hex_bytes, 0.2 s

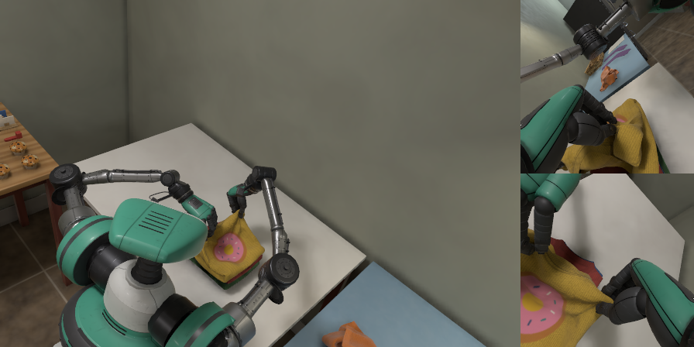R 104 1034 1068, 16 98 -14, -77 21 60, 5, tips 15 31 126, 21 52 126, 1 51 127, -13 48 122, -28 49 110. L 1 1031 941, 36 92 -14, -74 37 57, 0, tips 15 -41 125, 22 -52 126, 4 -51 126, -12 -47 121, -28 -49 109. Base. Camera 1197, 11 61 78, 98 -18 0

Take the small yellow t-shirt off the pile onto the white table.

7FB84184776B7F37FEFFF80080080080080080080080080080080080080080080080685D83A7E07FB805FFF800800800800800800800800800800800800800800800800800800
